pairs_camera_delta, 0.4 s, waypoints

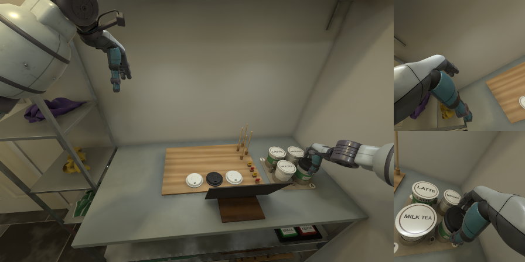R 584 168 805, 3 73 68, 39 -64 67, 84, tips 21 6 154, 34 110 154, 9 110 154. L -277 -186 574, 0 81 58, 12 58 -81, 119, tips 22 14 152, 30 -130 154, 6 -130 154. Base. Camera 747, 0 -81 -58

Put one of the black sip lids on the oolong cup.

R: position x=+2 y=+11 z=+10 rotation rx=-0.6 ry=-0.5 rz=+1.2 grip=-15 thumb thumb_x=+0 thumb_y=+5 thumb_z=+0 index index_x=+0 index_y=-3 index_z=+0 middle middle_x=+0 middle_y=-2 middle_z=+0 | L: position x=+0 y=+0 z=+1 | base forward=+0 left=+0 turn_left=+0.0
